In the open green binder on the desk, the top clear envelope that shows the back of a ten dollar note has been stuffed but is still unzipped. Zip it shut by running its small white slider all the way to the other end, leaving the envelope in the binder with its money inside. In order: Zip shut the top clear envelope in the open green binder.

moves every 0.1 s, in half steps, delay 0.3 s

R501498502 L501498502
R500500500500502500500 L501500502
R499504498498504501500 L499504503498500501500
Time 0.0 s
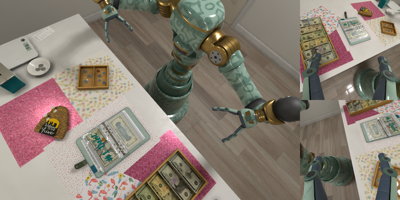C566 R485611365547564440415516450083t500451596i500549597e470627436 L569609280423563491480490598083t500550596i500451597e627635305

R499510494499508503500 L494508502497498499500
R497514488500512504500 L489514500496496500500
R495520483499516507500 L484522498493496499500
R492528477497522508500 L480528498491496499500
R493534473497528508500 L476534499491494499500
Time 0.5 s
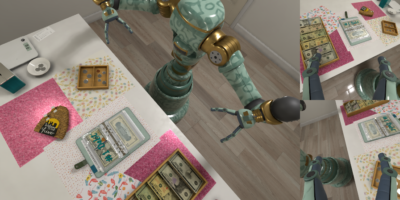C566 R484612363544565438413514454083t500450596i500549597e470627436 L568611280423563489479492597083t500550596i500451597e627636306

R493540468498532510500 L473540498488492498500
R494544466498534512500 L470542496488492498500
R496544465497536512500 L468544496488492498500
R497546467497536512500 L468544496487492499500
R499546468497536512500 L468546496487492499500
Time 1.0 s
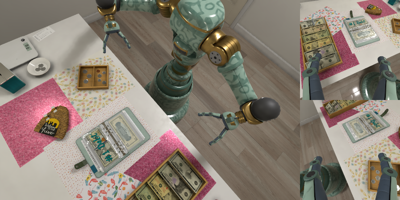C566 R481622355521566428403506477083t500450596i500549597e471630437 L561620279425562479474501596083t500550596i500451597e627642308

R500544470497536512500 L468546496488492498500
R503544471497536512500 L468544496488492498500
R503546472497538512500 L468544496487492499500
R506544473497538512500 L470546496487492499500
R508544477497536512500 L470546496488492498500
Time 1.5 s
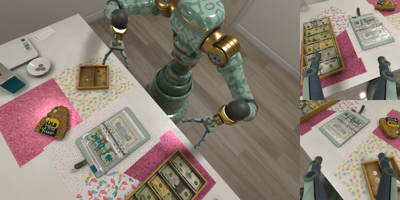C566 R480635346489565425401495511083t500450596i500549597e471636433 L552633277428560466466512593083t500550596i500451597e626648312

R508546479497536512500 L468544496488490498500
R510544478497536512500 L469544498487490499500
R513544479497536512500 L469544498487492499500
R515544480497536512500 L468544496488492498500
R514544483497536512500 L469544494488492498500
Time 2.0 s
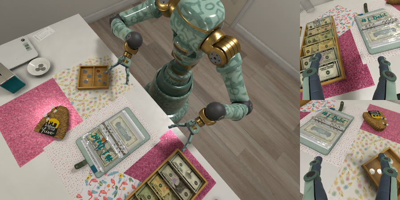C566 R481648338456560433411485544083t500450596i500549597e475646421 L542646275432556453459523588083t500550596i500451597e624652314

R516540487496534511500e529526457 L472540495488492498500
R515534489498528510500e532524462 L475534498490494498500
R514528492499524509500e536528472 L478528501491494499500
R511524495499520507500e534526479 L483524501493496499500
R507516497498514505500e527520486 L489516500496498500500
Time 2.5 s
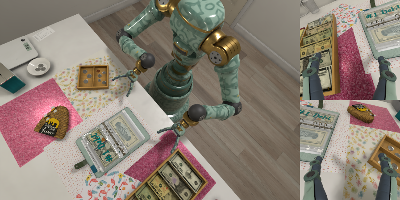C566 R485660333431552450432478570083t500450596i500549597e484656407 L534658273437552442453533582083t500550596i500451597e617660316

R506508498499508503500e518516492 L494508501497498499500
R503504501e512510497 L496502502
L499500503
hold
hold
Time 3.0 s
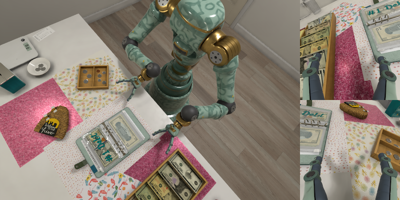C566 R487665332422549460444476579083t500450596i500549597e492662402 L530663273439549438451537579083t500550596i500451597e613664319

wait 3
R502496504 L502496504
hold
hold
R498500501 L496498502
R490510491e508508499 L483508492
R481518480e516514497 L471518482
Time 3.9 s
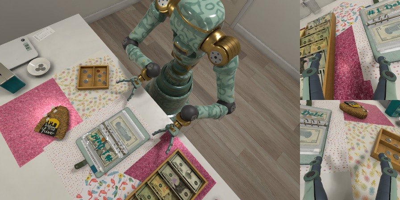C566 R487665332422549460444476579083t500450596i500549597e492663402 L531663273439550438451537579083t500550596i500451597e612664319

R482522477 L468520481
R484522483 L475520487
R488520488 L483520492
R492518492 L487518495e487502499
R496516495 L492516497e491502499
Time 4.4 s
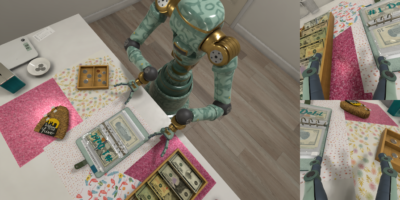C566 R484668328422549460444476579083t500450596i500549597e495665402 L525667269439550438451537579083t500550596i500451597e607666318

R497514499 L495514498e494504502
R498512501 L498512501e494504502
R499508503 L499506503e496502502
Le498500501
R501500502 L501500502
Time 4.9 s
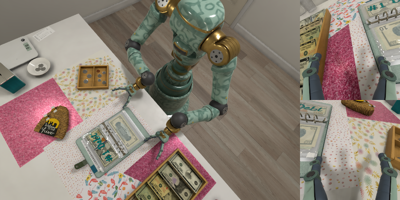C566 R482674326422549460444476579083t500450596i500549597e495665401 L522672267439550438451537579083t500550596i500451597e604667318

hold
hold
R498498501 L498500501498498501500
R496496500 L498502501
R495496498 L498502501
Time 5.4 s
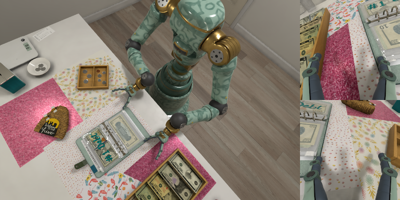C566 R482675326422549460444476579083t500451596i500549597e496665402 L522673267439549438451537579083t500549597i500451597e604667319

R498498496 Lt500501500
R502498495
R506498493
R509498490
R511498489 Lt500502499
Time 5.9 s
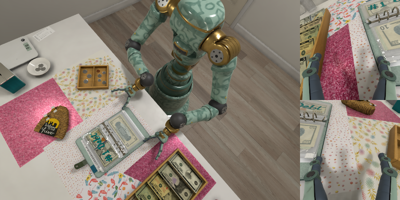C566 R481675325422549460444476579083t500451596i500549597e496665401 L521673267439549438450537578083t500549597i500451597e604668319

R511498489
R511498489497498499500t500497499
R509498492 Lt500502498
R507500495497500499500t500496499
R507500495t500496498
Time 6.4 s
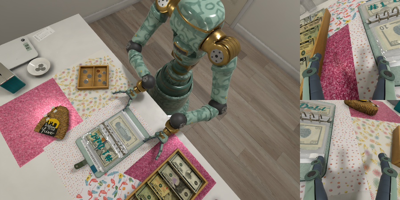C566 R483674322422549460444476579083t500453597i500549597e497665398 L521673267439549438450537578083t500549597i500451597e604668319

R508500494
R505498496499500498500 L501500502499500498500t500503499
Rt500496498
Lt500503500
hold
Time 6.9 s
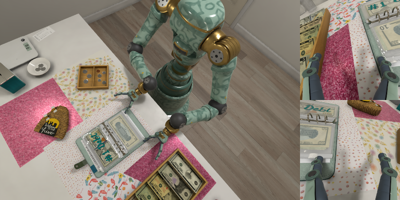C566 R485675319423549459443478579083t500452597i500549597e499665396 L521673267439549438450537578083t500549596i500451597e603668319

hold
hold
hold
hold
hold
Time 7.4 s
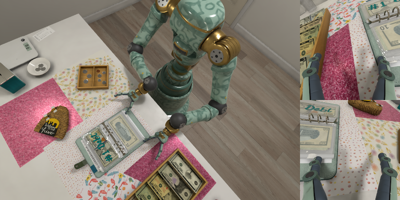C566 R485675319423549459443478579083t500450596i500549597e499665396 L521673267439549438450537578083t500549597i500451597e603668319

Lt500503498
hold
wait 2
R504500498497500499500
R507502495495500498500
R509500492495500498500t500498500
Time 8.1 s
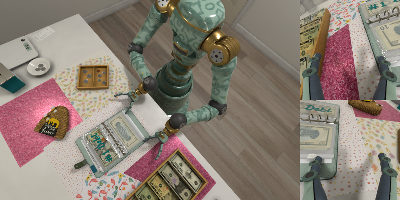C566 R485675319423549459443478579083t500450596i500549597e499665396 L521673267439549438450537578083t500550596i500451597e603668319

R511500489497500497500
R515500485497500497500e506496482
R518500481497500497500t500498499
R520500476497500497500
R523500473495500498500t500497498
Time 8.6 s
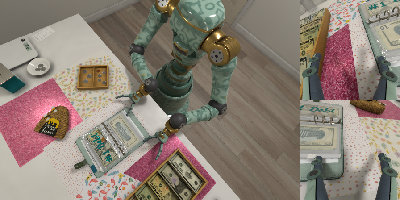C566 R487675316424549457443482580083t500451597i500549597e501666394 L521673267439549438450537578083t500550596i500451597e603668319

R527500471
R527500471497500499500t500497498
R527498471
R527498471t500497498e519486468
R526498469
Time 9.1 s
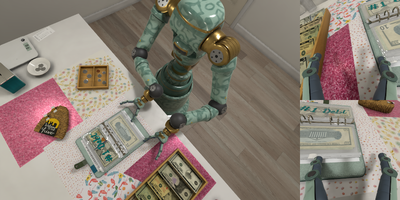C566 R493676309425549456443486581083t500451597i500549597e505665388 L521673267439549438450537578083t500550596i500451597e603668319

R524498470
R525498472
R524498475t500498499
R519498479
R513496484
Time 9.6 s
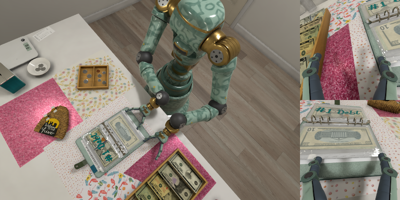C566 R500676300425549455443486581083t500450596i500549597e511662379 L521673267439549438450537578083t500550596i500451597e603668319

R509496490
R508496492
R506498493
R507498495
R506498498t500496499 Lt500503499
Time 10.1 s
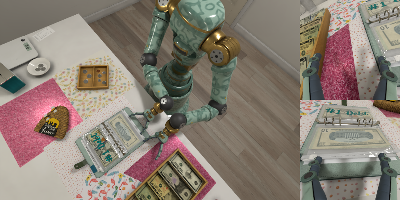C566 R504675295425549455443486581083t500451596i500549597e517659374 L521673267439549438450537578083t500550596i500451597e603668319

R504498498
hold
hold
R501498502
hold
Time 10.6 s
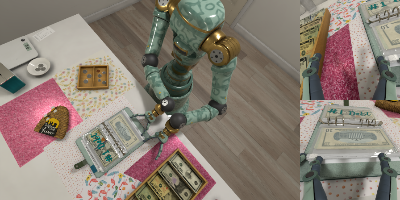C566 R505675293425549455443486581083t500451596i500549597e518658373 L521673267439549438450537578083t500549597i500451597e603668319

hold
hold
hold
Rt500497499
hold
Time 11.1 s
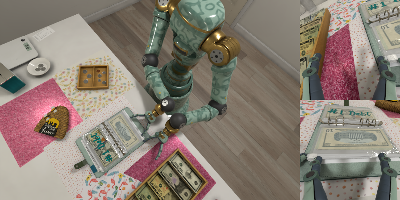C566 R505675293425549455443486581083t500451596i500549597e518658372 L521673267439549438450537578083t500549597i500451597e603668319

hold
hold
R500494504 L503496503
R502484510 L508488503
R509468520 L518470506
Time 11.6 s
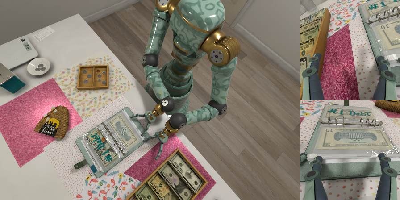C566 R505675293425549455443486581083t500451597i500549597e518658372 L521673267439549438450537578083t500549597i500451597e603668319

R515454530t500501500e485500506 L529452512t500499500
R524442540t500502501 L544440520t500498501
R533434547 L550434526
R537436551 L556434530
R539442551 L555440531
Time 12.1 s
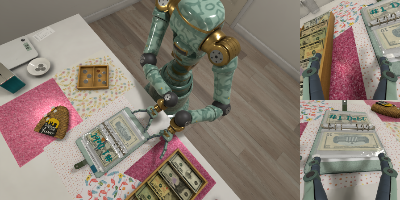C566 R508667298425549455443486581083t500449596i500549597e516659374 L526666268439549438450537578083t500551596i500451597e607666318

R533454542e518508501 L544454527e540474498
R522468532 L532468519
R512484519 L518482512
hold
hold
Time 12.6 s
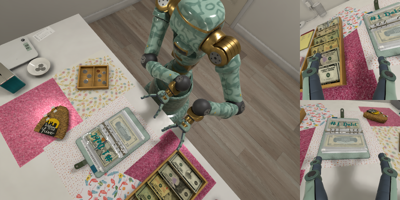C566 R518653310425549455442486581083t500450596i500549597e518660375 L540651275439549438450538578083t500550596i500451597e620659317

hold
hold
hold
hold
hold
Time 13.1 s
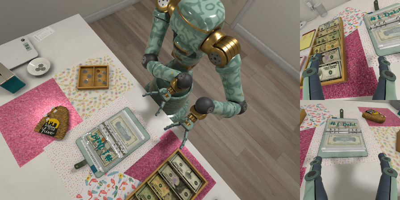C566 R519652311425549455443486581083t500450596i500549597e518661375 L541650276439549438450537578083t500550596i500451597e621657317

hold
hold
hold
hold
hold
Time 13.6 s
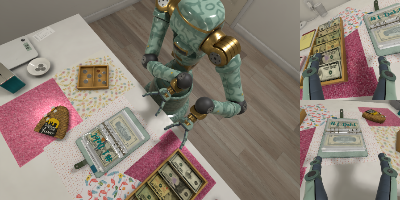C566 R519652311425549455443486581083t500450596i500549597e518661375 L541650276439549438450537578083t500550596i500451597e621658317

hold
hold
hold
hold
hold
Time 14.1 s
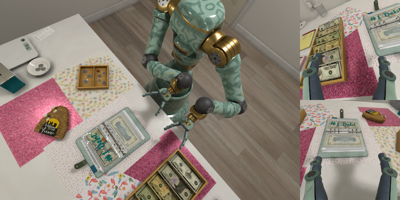C566 R519652311425549455443486581083t500450596i500549597e518661375 L541650276439549438450537578083t500550596i500451597e621658317

done
